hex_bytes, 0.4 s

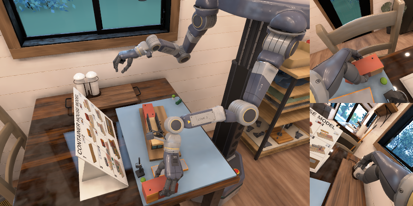R -189 541 1016, -43 90 -11, -88 -44 -17, 18, tips 15 30 125, 24 64 126, 6 63 126, -10 40 66, -21 39 59. L 28 723 432, -37 92 -14, -35 0 94, 54, tips 15 -13 124, 23 -82 125, 6 -81 125, -10 -41 65, -21 -39 59. Base. Camera 787, 1 61 80, 100 -1 0

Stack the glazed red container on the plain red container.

8038017FC800800800CFB800800800800800800800800800800800800800800800800800800800800800A0F8246717AF7F08997ED80088F7D78018017DA7FE8027E0800800800
